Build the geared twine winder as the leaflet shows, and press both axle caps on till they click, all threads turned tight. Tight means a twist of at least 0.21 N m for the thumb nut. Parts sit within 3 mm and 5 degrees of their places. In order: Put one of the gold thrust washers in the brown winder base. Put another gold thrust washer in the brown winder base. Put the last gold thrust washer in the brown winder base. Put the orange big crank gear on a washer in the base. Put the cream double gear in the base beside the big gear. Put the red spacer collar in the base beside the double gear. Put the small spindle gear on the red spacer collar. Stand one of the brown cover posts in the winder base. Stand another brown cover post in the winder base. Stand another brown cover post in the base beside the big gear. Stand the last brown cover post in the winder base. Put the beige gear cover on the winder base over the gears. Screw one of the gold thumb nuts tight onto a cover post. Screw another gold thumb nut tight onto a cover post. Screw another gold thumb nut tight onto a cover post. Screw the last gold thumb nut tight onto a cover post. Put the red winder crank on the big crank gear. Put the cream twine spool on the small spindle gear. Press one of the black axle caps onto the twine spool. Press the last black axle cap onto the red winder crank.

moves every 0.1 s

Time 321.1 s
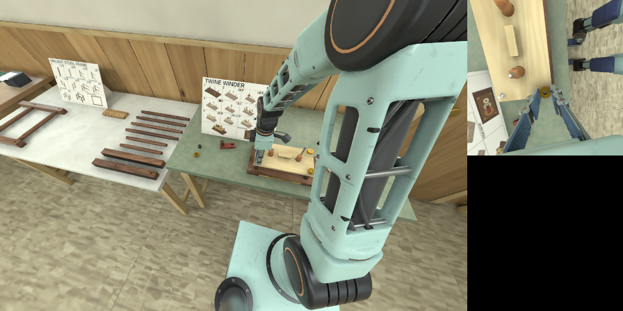C555 R526646347501600500480500402025e532509292

R500500500500559500500
R500500500500559499500
R500500500500559499500
R500500500500559500500
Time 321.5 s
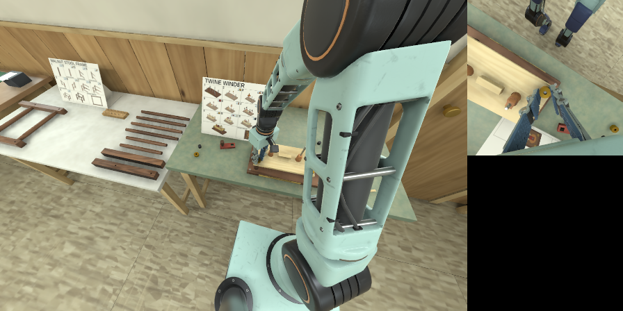C555 R526646347501600499411500454025e526509291

R500500500500559500500
R500500500500560499500e482503498
R500500500500560499500
R500500500500558499500
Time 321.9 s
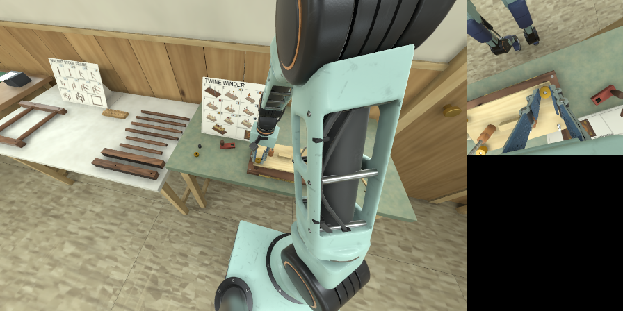C555 R526646347500600499409500542025e519510291

R500500500500558499500
R500500500500559499500
R500500500500560499500e479505498
R500500500500559500500
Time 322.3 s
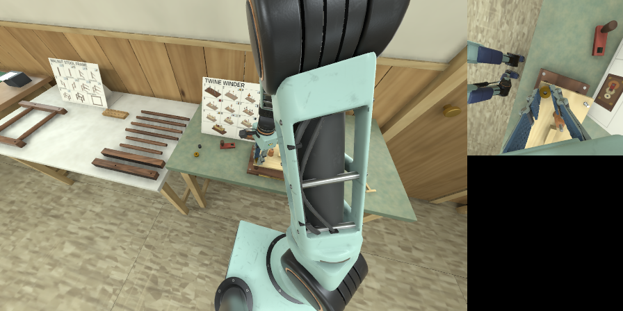C555 R526647347499600499475500597025e512512290

R500500500500559500500
R500500500500559499500
R500500500500559499500e475510497
R500500500500559500500
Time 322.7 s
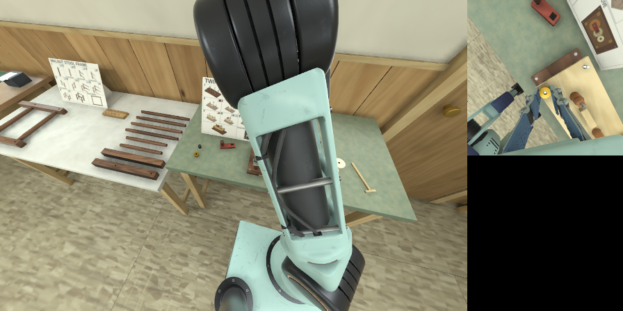C555 R526647347499600500560500580025e503515289

R500500500500559500500
R500500500500558500500
R500500500499559500500
R500500500499559500500e471519499
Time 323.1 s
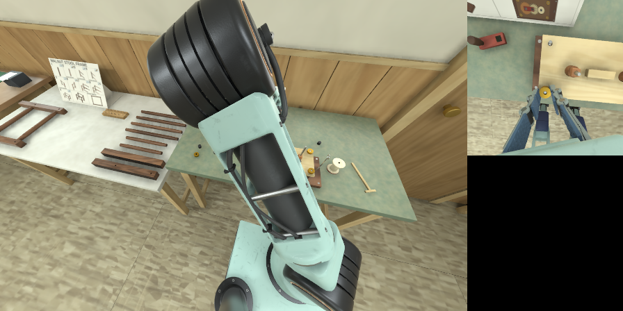C555 R526647348499600501600501502025e493521288

R500500500500554499500
R500500500500534499500
R500500500500511499500
R500500500500502500500
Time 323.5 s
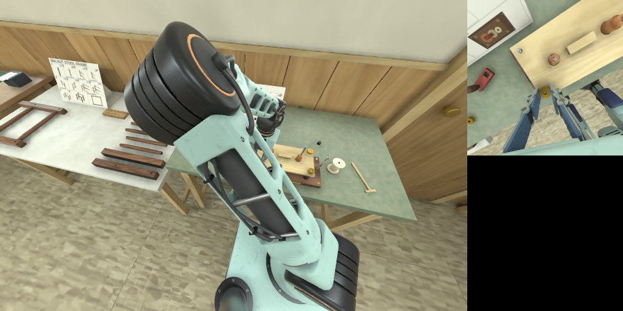C555 R526647348500600502588501452025e485526288

hold
R500500500500499500512
R500500500500497500500
R500500500500491500500
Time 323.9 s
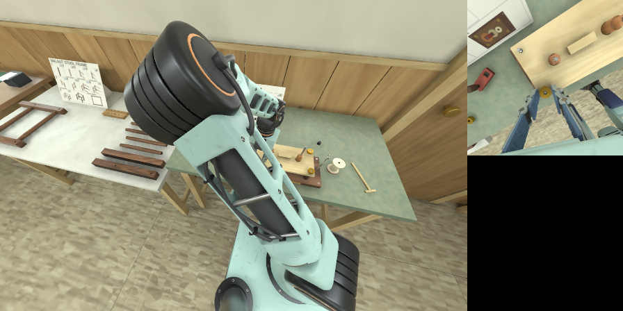C555 R526647348500600502588501453036e486525288

R500500500500472500500
R500500499499452500500
R501500500500444500500
R500500500500443500500
